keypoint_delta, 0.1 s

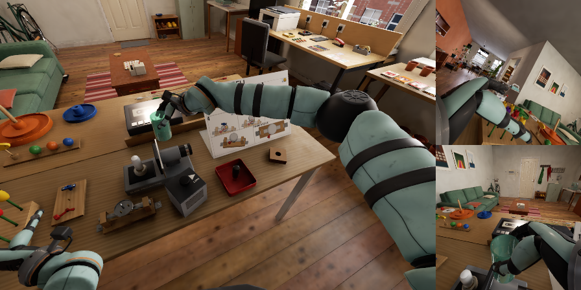R -176 344 434, -66 73 -19, -28 0 96, 47, tips 13 10 105, 18 69 105, 3 70 105. L -434 382 131, -60 9 80, 78 29 55, 81, tips 13 10 103, 18 -89 104, 3 -89 105. Base. Head -6 38. Camera 591, 1 72 69, 100 -2 0

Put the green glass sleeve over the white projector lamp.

R452506476495500515504499487t501517498i500489499m500494499 L500500500500500499500500499 B500500500
